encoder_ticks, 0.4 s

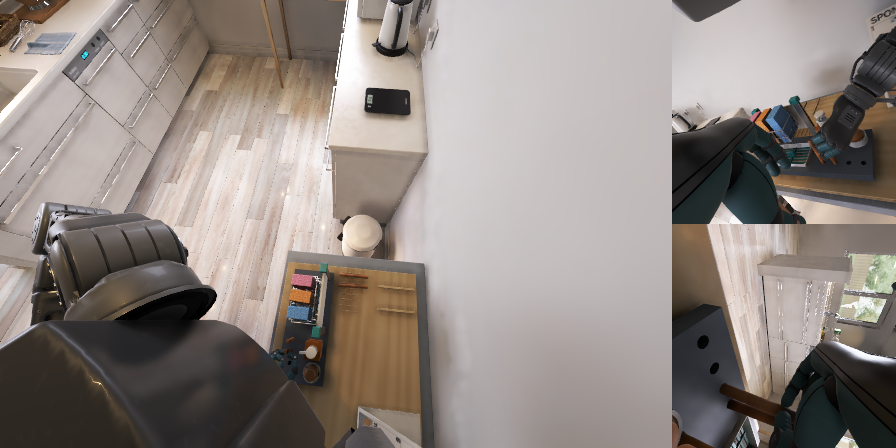R joints -12 39 -89 113 -61 -16 -18, 27 74 110, 69 51 -51, -62 78 -6, 1, tips 18 34 107, 19 56 109, 7 44 68, -10 42 60. L joints -41 56 -108 121 -102 -98 112, -150 163 243, 19 -9 -98, -97 11 -20, 52, tips 15 -13 125, 23 -81 126, 7 -80 125, -10 -40 66. Torso joints 707. Base. Camera 197 45 887, 25 30 -92, 77 -64 0
1913,2496,1034,3333,1349,1861,1838,1,18,34,107,19,56,109,7,44,68,-10,42,60,1583,2687,814,3421,888,931,3320,52,15,-13,125,23,-81,126,7,-80,125,-10,-40,66,707,0,0,2048

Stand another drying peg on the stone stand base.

1906,2492,1044,3322,1336,1870,1849,0,18,38,105,19,52,107,7,44,68,-10,42,60,1583,2687,814,3421,888,931,3320,52,15,-13,125,23,-80,126,7,-80,125,-10,-40,66,707,0,0,2048
